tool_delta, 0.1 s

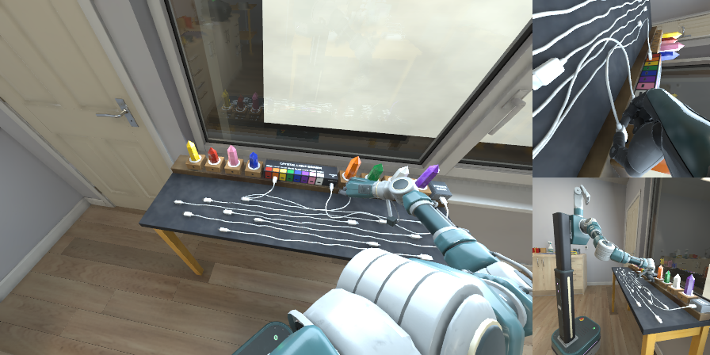R 345 645 495, 7 78 63, -99 0 11, 1, tips 19 35 107, 19 57 108, 6 45 63, -10 43 56, -22 42 51. Base. Head -35 48. Camera 693, 0 75 67, 100 0 0

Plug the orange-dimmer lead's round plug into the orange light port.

R498499502500500500499t501523483i505478484m500500500r500500500l501499501 B500500500
